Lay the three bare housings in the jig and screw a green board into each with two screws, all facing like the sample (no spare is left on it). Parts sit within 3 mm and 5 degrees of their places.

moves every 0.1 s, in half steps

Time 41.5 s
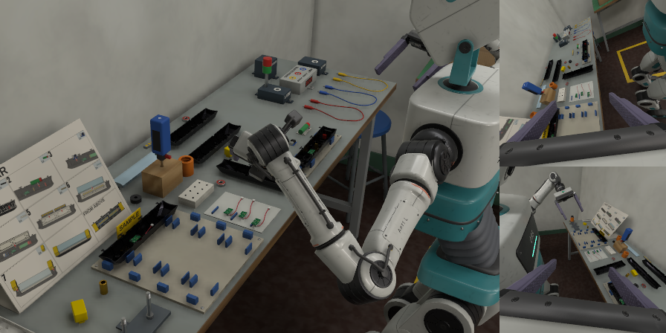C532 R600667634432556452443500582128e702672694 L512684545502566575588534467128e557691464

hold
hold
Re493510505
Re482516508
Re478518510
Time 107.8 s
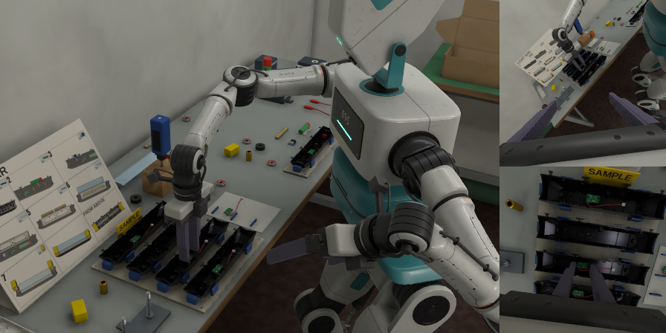C532 R469746546500600500545500589035e496664614 L527684470447566553584534542128e617691447

R500500498500500500497
hold
R500500500500500500497
hold
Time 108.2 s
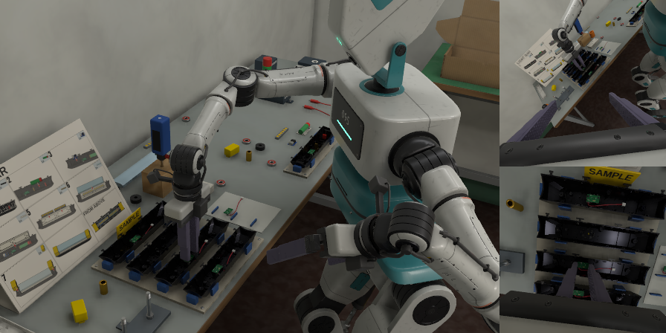C532 R469746545500600500545500589026e496664614 L527684470447566553584534542128e617691447

R500500500500500500497
hold
R500500500500500500497
hold
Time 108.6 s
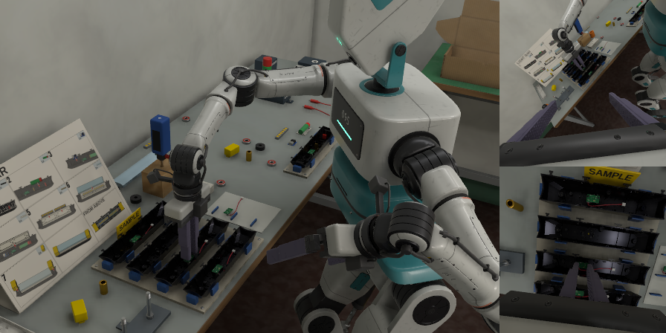C532 R469746546500600500545500589020e496664614 L527684470447566553584534542128e617691447

R500500500500500500497
hold
R500500500500500500497
hold
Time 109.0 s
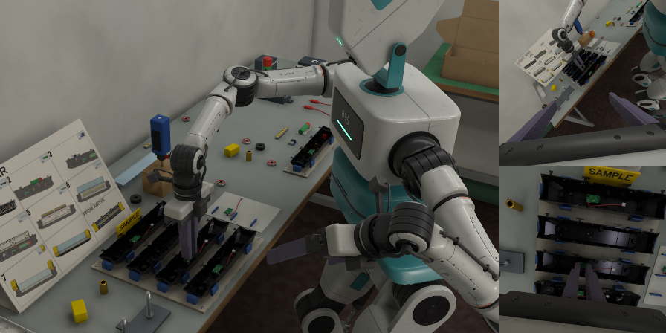C532 R469746546500600500545500589014e496664614 L527684470447566553584534542128e617691447

R500500500500500500497
hold
R500500500500500500497
hold
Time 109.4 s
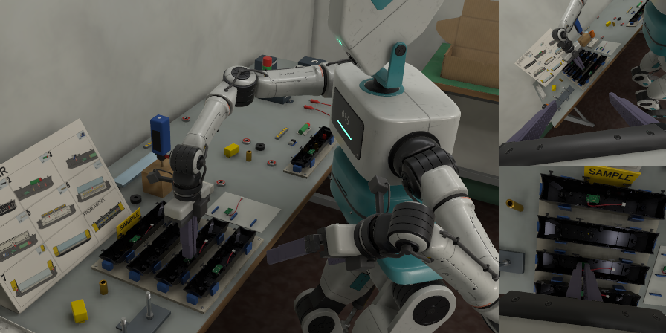C532 R469746546500600500545500589006e496664614 L527684470447566553584534542128e617691447

R500500500500500500497
hold
hold
hold
R500504500
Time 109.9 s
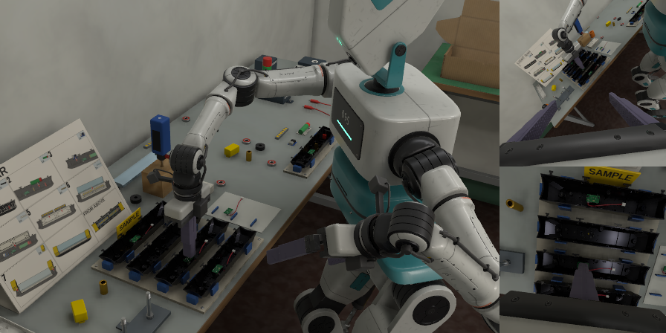C532 R469746546500600500545500589000e496664614 L527684470447566553584534542128e617691447

R500508500
R500510500
R500510500
R500508500
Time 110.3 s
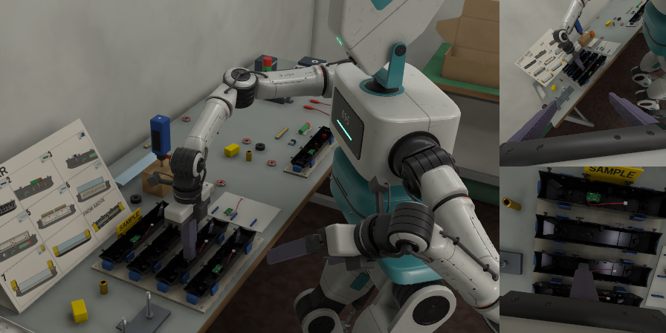C532 R469749546500600500545500589000e496665614 L527684470447566553584534542128e617691447

hold
R498502502
R498502502
R498502502
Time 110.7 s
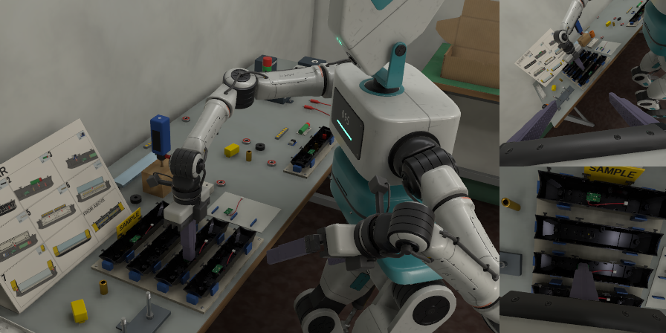C532 R468749546500600500545500589000e496666614 L527684470447566553584534542128e617691447

hold
R498502502
R498504502
hold
R500502500
R500498500
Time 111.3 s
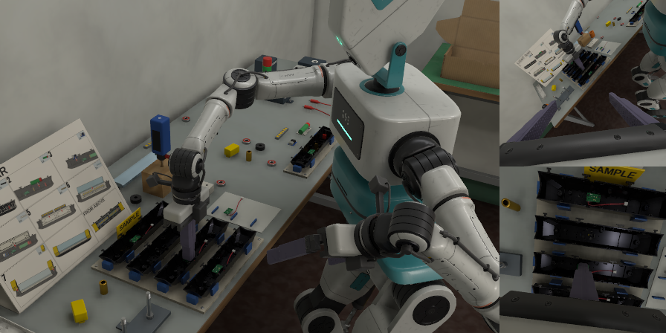C532 R468749546500600500545500589000e496666614 L527684470447566553584534542128e617691447

R500492500
R500486500
R502484500
R502488498
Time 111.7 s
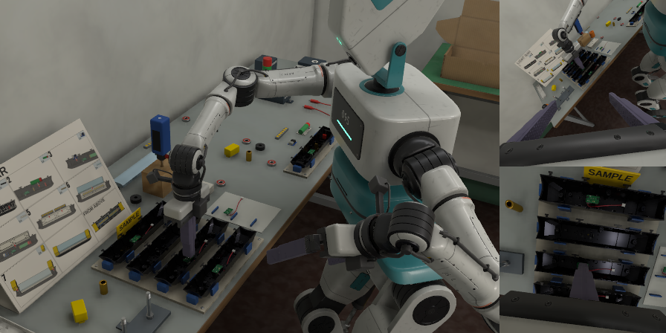C532 R468746546500600500545500589000e496665614 L527684470447566553584534542128e617691447

hold
R500500500
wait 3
R500500500500500500535
hold
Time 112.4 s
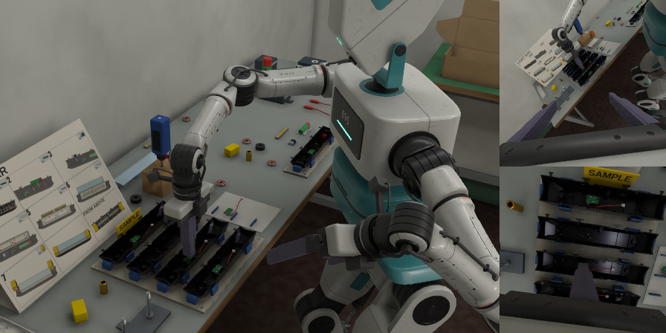C532 R468746546500600500545500589000e496664614 L527684470447566553584534542128e617691447

hold
hold
hold
hold
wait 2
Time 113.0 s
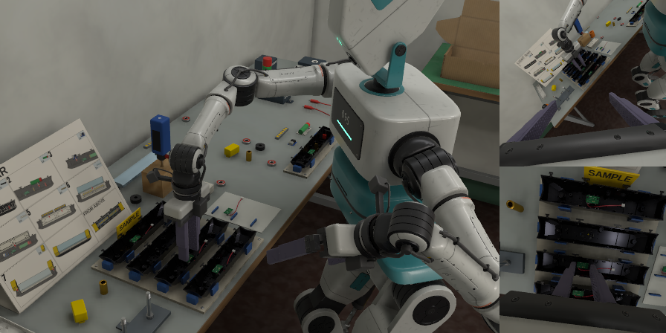C532 R468746546500600500545500589035e496664614 L527684470447566553584534542128e617691447

R501480504
R504464511
R516464538
R527472567498500500500
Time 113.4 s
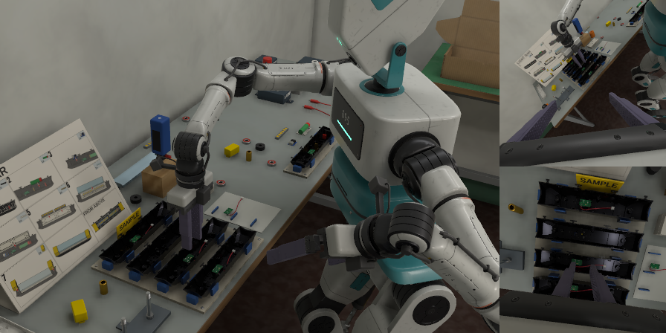C532 R471740552500600500545500589035e495660619 L527685470447566553584534542128e617691447

R533482585498500502500
R538492592e498472606
R539498594498500500500e505478603
R539500594
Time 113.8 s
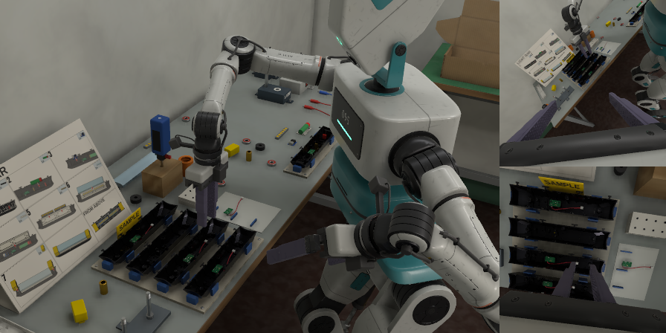C532 R479738571498600497545503589035e494654642 L527685470447566553584534542128e617691447

R539504594
R539508594500500500500
R539514594
R536520589
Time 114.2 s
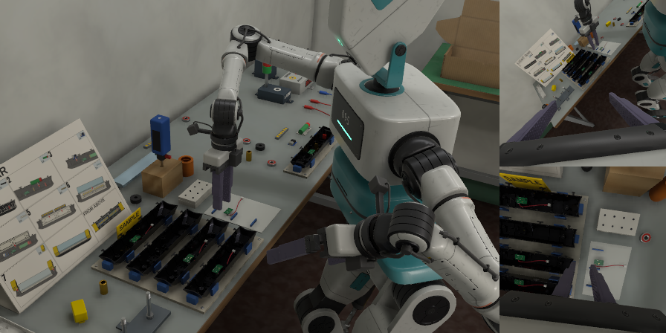C532 R487739589497600496545504589035e499654664 L527684470447566553584534542128e617691447

R529528567500500498500
R520532543
R510522522500500500500
hold
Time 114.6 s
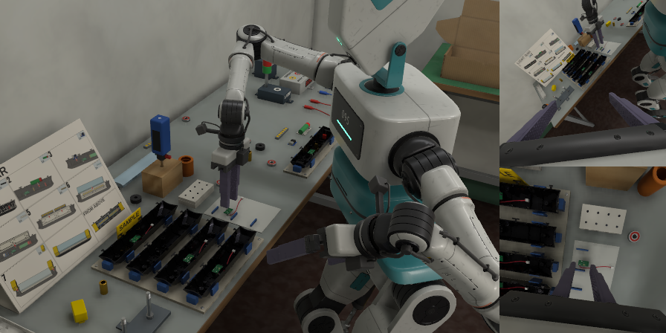C532 R491745600498600496545505589035e504657674 L527684470447566553584534542128e617691447

hold
hold
hold
hold
hold
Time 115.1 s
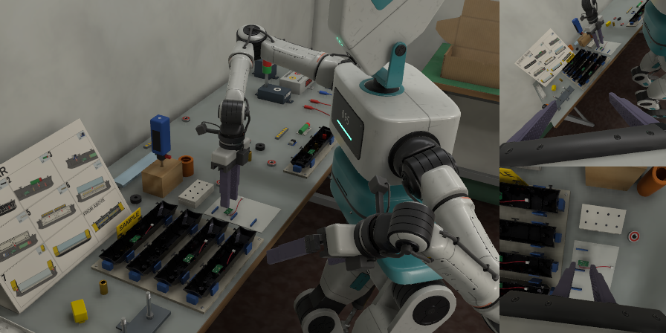C532 R491745600498600496545505589035e504657674 L527684470447566553584534542128e617691447

R500520500500498498503
R498538500
R500538500
R500526500e497506495
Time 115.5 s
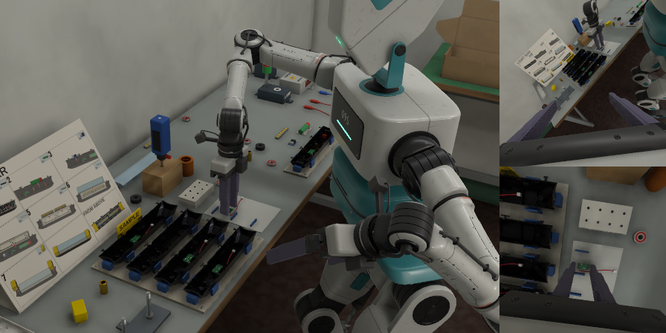C532 R491751600499600496545504589038e503660673 L527684470447566553584534542128e617691447

hold
R500504500
R500500500
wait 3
R500500500500500500497
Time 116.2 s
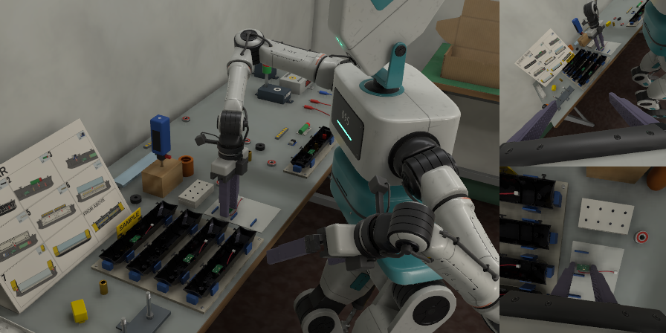C532 R491752600499600496545504589038e503660673 L527684470447566553584534542128e616691447

hold
hold
R500500500500500500497
hold
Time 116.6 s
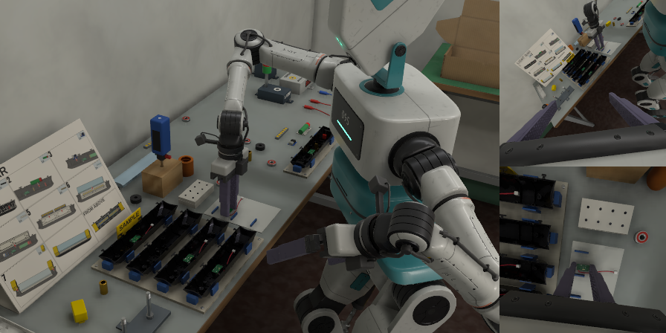C532 R491752600499600496545504589033e503660673 L527684470447566553584534542128e616691447

R500500500500500500497
hold
R500500500500500500497
hold
R500500500500500500497
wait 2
R500478500
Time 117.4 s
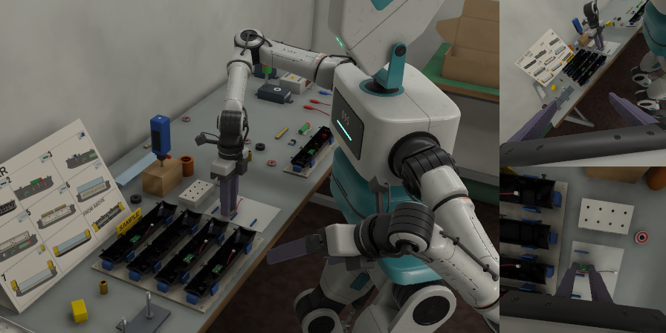C532 R491752600499600496545504589029e503660673 L527684470447566553584534542128e616691447

R498454498
R492444490
R484446480
R467444462
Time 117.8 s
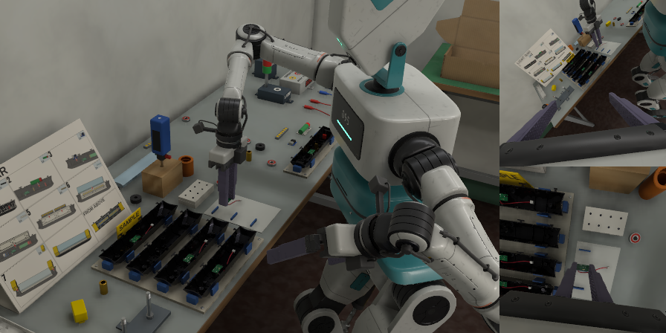C532 R489741598498600496545504589029e503655672 L527684470447566553584534542128e616691447

R452442445502500498500
R442446435
R439456430e476478419
R436466427502500500500
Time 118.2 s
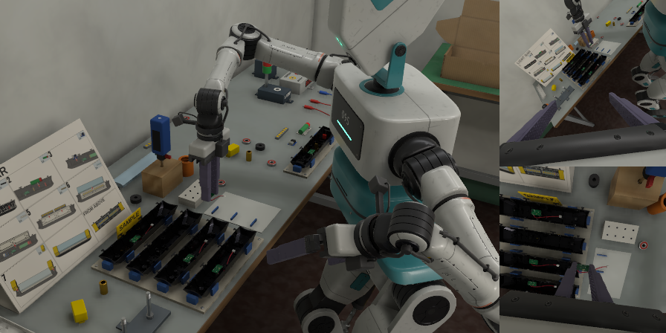C532 R479731587499600497545503589029e498650658 L527684470447566553584534542128e617691447

R434476425
R433492422
R433506422502500500500
R434522425
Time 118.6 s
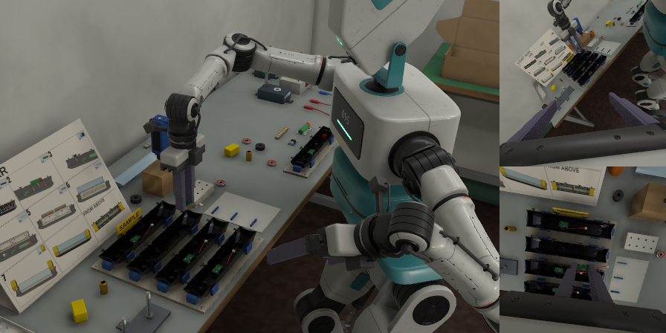C532 R462727568501600499545500589029e494652636 L527684470447566553584534542128e617691447

R435532429
R448538444500502502500
R463538462
R479526481
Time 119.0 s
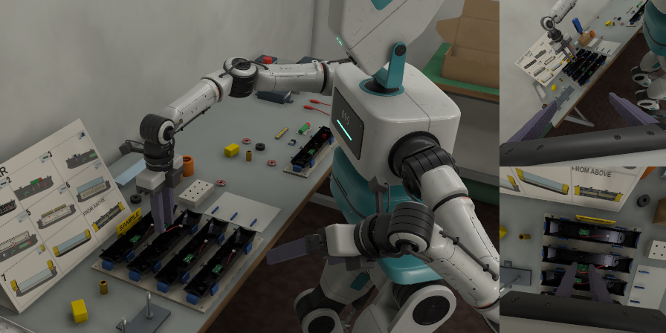C532 R452735555501600500545500589029e496660615 L527685470447566553584534542128e617691447

R491510496
R496502501
hold
hold
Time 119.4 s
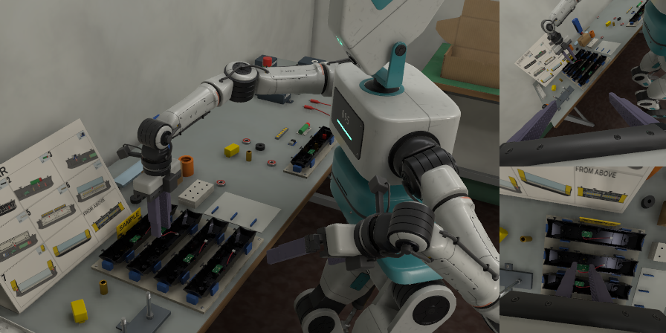C532 R451736554500600500545500589029e496661614 L527684470447566553584534542128e617691447

hold
hold
hold
hold
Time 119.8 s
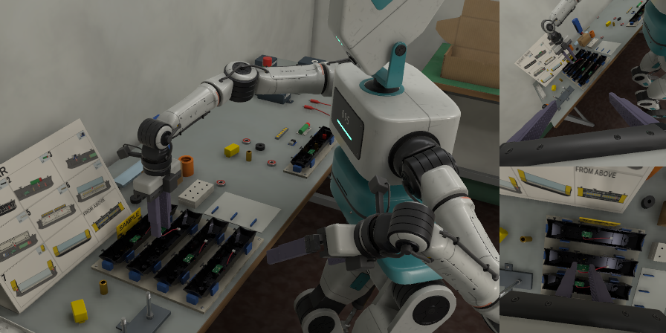C532 R451736555500600500545500589029e496661614 L527684470447566553584534542128e617691447

hold
R500520500502500500500
R500538502
R500546500
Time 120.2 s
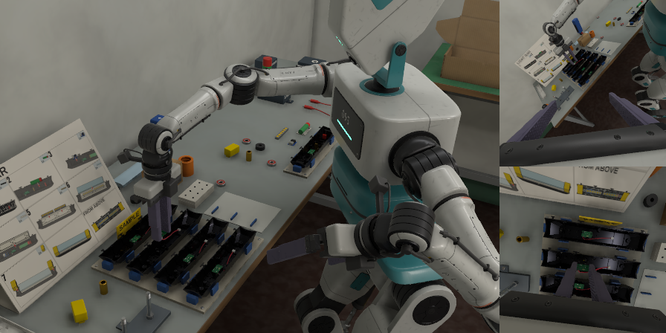C532 R451740555500600500545500589029e496663613 L527684470447566553584534542128e617691447

R498542500
R500532500
R500522500
R500514500
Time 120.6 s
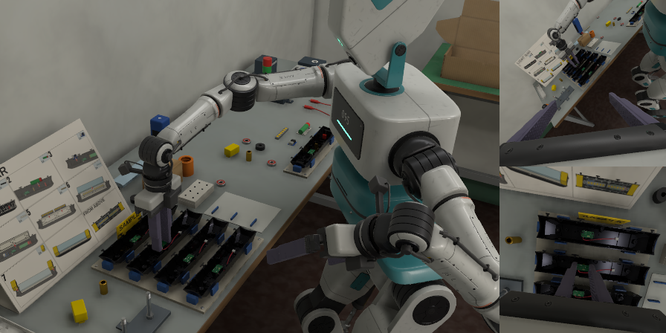C532 R450747555500600501545500589029e496667612 L527684470447566553584534542128e617691447

R500512500
hold
hold
hold
R500500500500500500506
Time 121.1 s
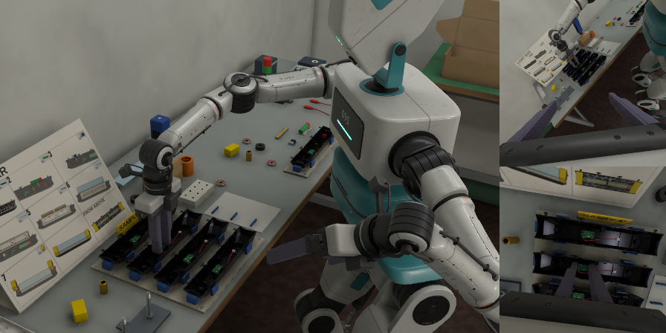C532 R450749555500600500545500589029e497668612 L527684470447566553584534542128e617691447

hold
hold
hold
hold
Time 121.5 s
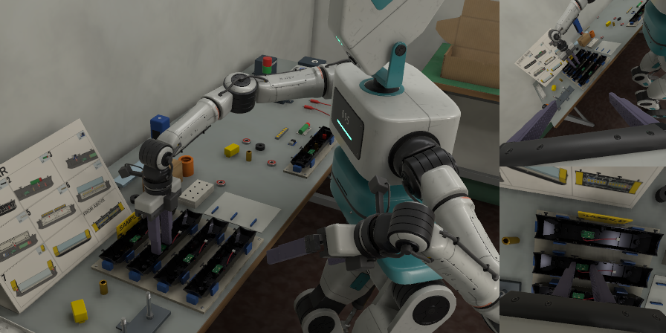C532 R450749555500600500545500589035e497668612 L527684470447566553584534542128e617691447

hold
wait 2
R500480500
R500458502500498500500
R503442513500488502500
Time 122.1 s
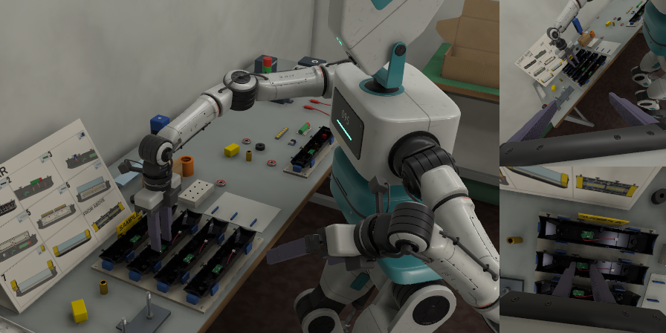C532 R450745555500600500545500589035e496666613 L527684470447566553584534542128e617691447

R509436526502478502500
R509432543502470502500
R514434552500466500500
R516438559500464500500
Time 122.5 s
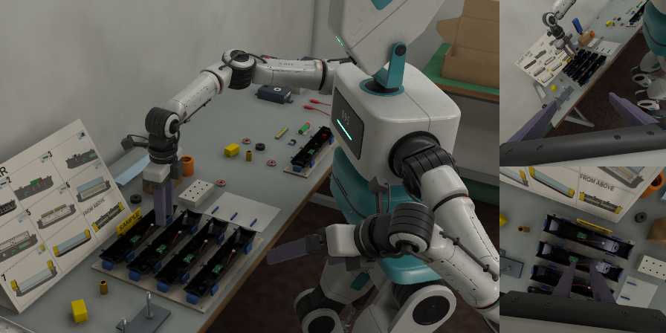C532 R453730563498600501525500597035e494656626 L527684470447566553584534542128e617691447

R518442561500462500500
R519444563500462500500
R519448565500464498500
R518450569502464498500
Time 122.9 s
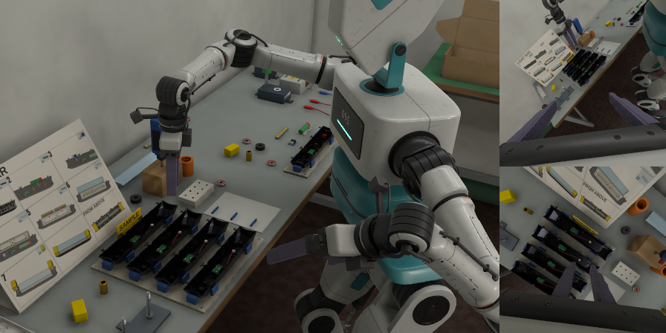C532 R457718577497600499497501600035e495649643 L527684470447566553584534542128e617691447

R518452569502464500500
R518452571500464500500
R517454573500464500500e526482573
R516458577500464502500e528486571
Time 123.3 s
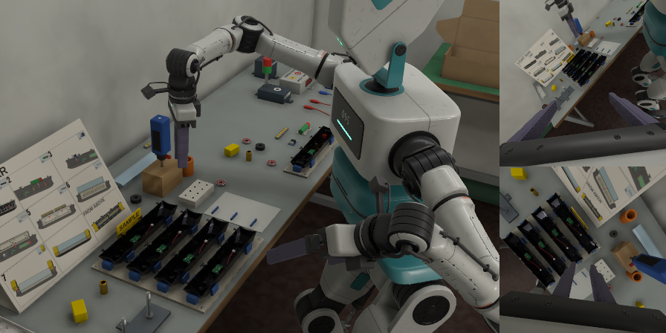C532 R460708591496600499472500596035e500645659 L527684470447566553584534542128e617691447

R518460577500464502500e533490574
R518462581500464502500
R517462583497464504500
R517466585497464505500
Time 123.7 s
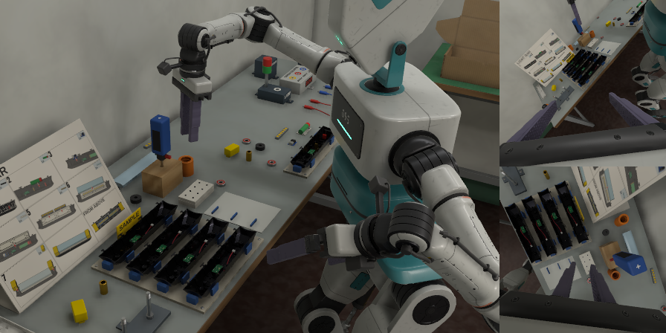C532 R465698611493600495444500583035e509644677 L527685470447566553584534542128e617691447

R516470587497464505500
R514474591494464507500
R511478594490466508500
R508486598486468509500
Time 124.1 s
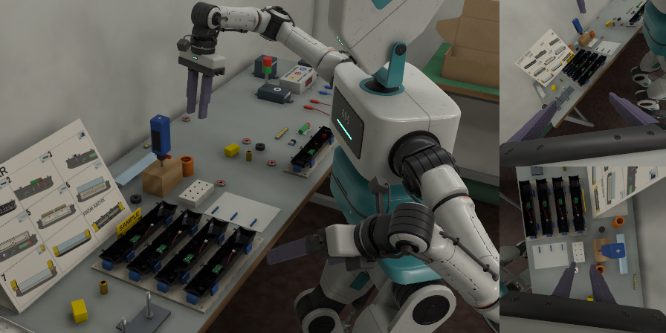C532 R468692631489599487424500565035e521649693 L527685470447566553584534542128e617691447

R506492595483470513500
R503502591479476514500
R497510581474480515500
R489518569472486517500
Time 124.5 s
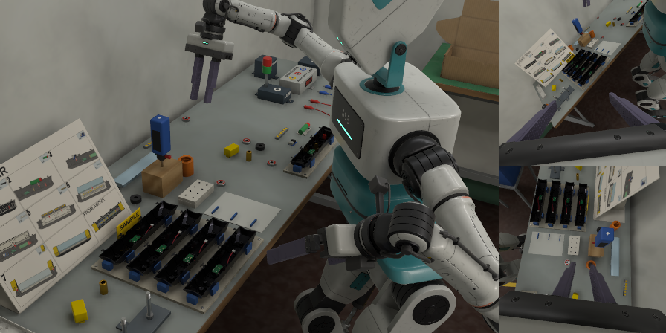C532 R468692651482593469413500549035e539660707 L527684470447566553584534542128e617691447

R484524556470492516500
R479528541470496516500
R476532528468500516500
R472534515468502518500
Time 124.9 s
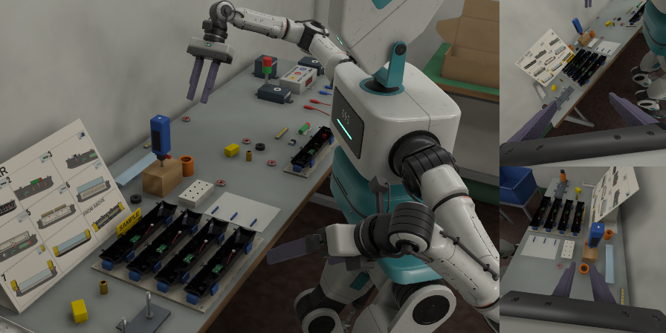C532 R464698660473580447411501546035e552666711 L527684470447566553584534542128e617691447

R470534506468504518500
R468536495468504518500
R464540486468504518500e512512501
R461548471468500518500
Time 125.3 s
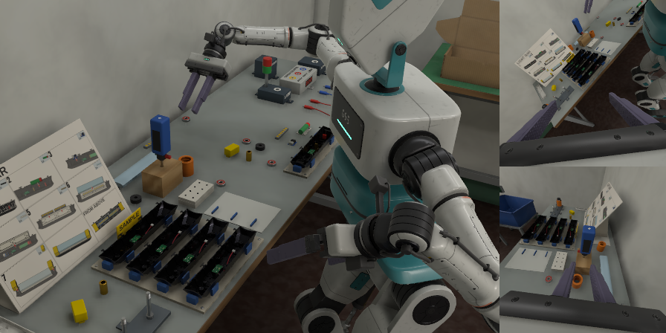C532 R457706660462561430412501548035e558669712 L527685470447566553584534542128e617691447

R460552459470496518500
R466550456477494513500
R477542462486494507500
R489522475493496505500
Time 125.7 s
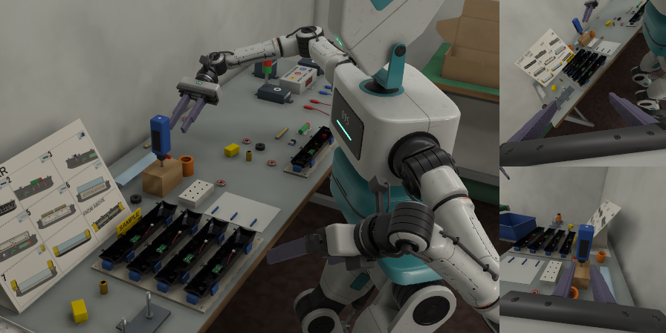C532 R450717651460543419410500545035e549669710 L527684470447566553584534542128e616691447

R496506489
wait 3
R500500500
hold
hold
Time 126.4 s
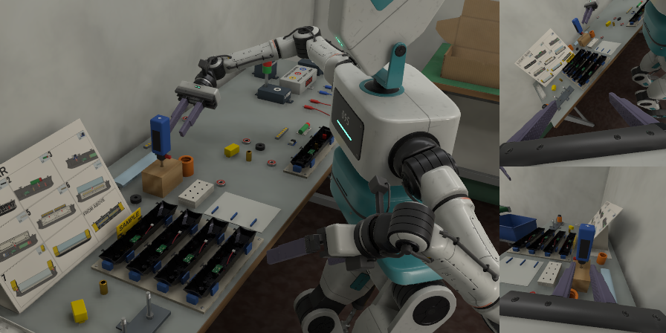C532 R449718650460542419410500544035e548669710 L527684470447566553584534542128e616691447

R495506485500502500527
R488510471
R485510464500502500500e478494495
R485508464e478492495
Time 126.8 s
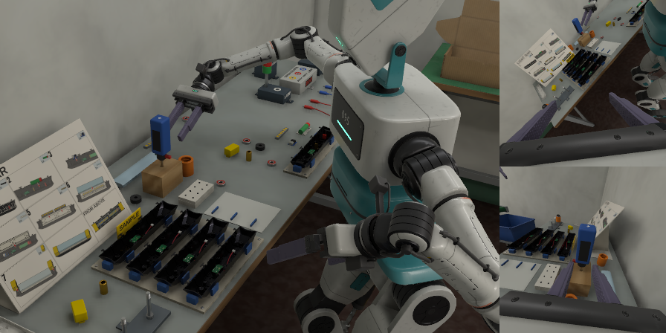C532 R447720645459542419411500545056e546668709 L527684470447566553584534542128e617691447

R483506464500502500500e479494494
R481504465e477498493
R481500463e475496493
R481500463e473496490
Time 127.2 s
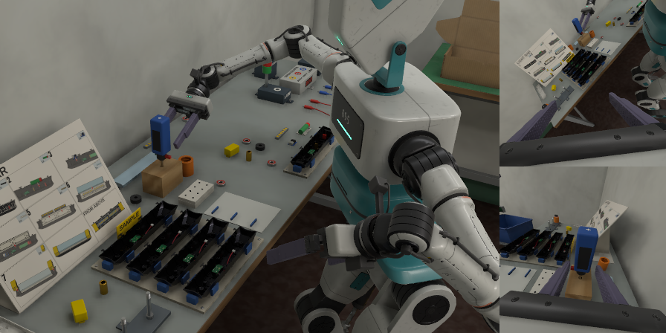C532 R443721637458542419411500546062e540667707 L527685470447566553584534542128e617691447

R481500463e476496489
R482500468e480498490
R490498481e489498494
Re498498498
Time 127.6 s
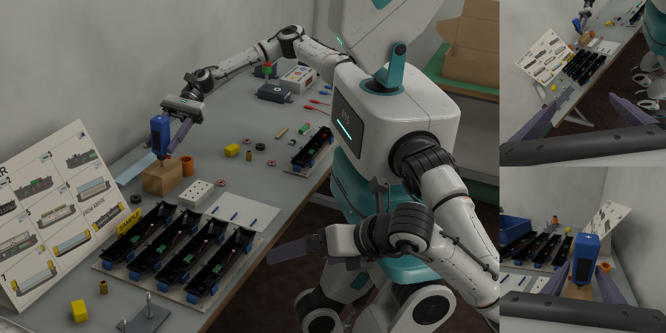C532 R440721630458542419411500546062e536667705 L527685470447566553584534542128e617691447

R500500500
hold
R500500500500500500460
R500500500500500500460
R500500502500500500460
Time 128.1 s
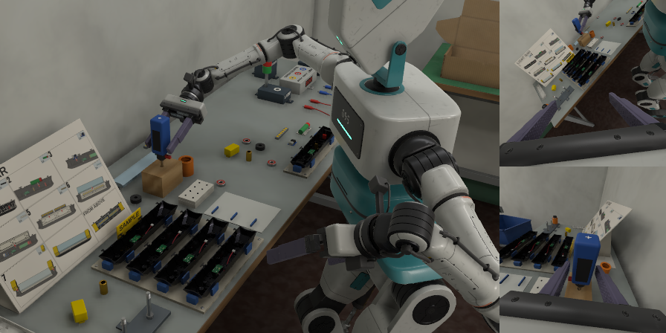C532 R440721630458542419411500546062e535667705 L527684470447566553584534542128e617691447

hold
R500500500500500500460
R500500500500500500490
R500500500500500500490
R500500500500500500490
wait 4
R500472500
